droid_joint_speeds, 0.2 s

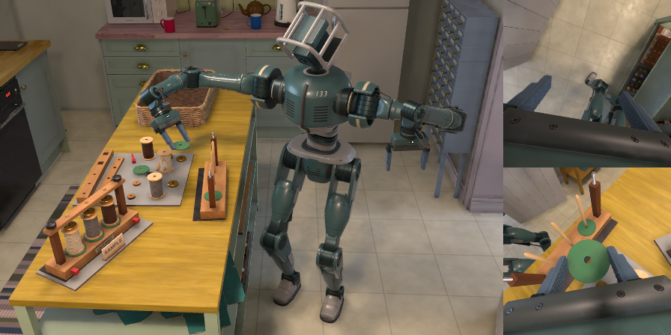R joints 107 73 -100 81 -47 82 -70, 483 -362 219, 14 65 -74, 98 -21 0, 63. L joints 114 97 -87 120 -79 115 -126, 289 441 219, 0 1 -100, 48 -87 -1, 110. Torso joints 410. Base. Camera 1911 735 1179, -75 -41 -52, -47 88 -3

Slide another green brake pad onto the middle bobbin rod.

[0.29, 0.08, -0.30, 0.53, 0.17, 0.04, -0.20, 0.55, 0.01, -0.01, 0.01, -0.01, 0.01, 0.02, 0.01, 0.00, -0.006, 0.000, 0.000, 0.00]
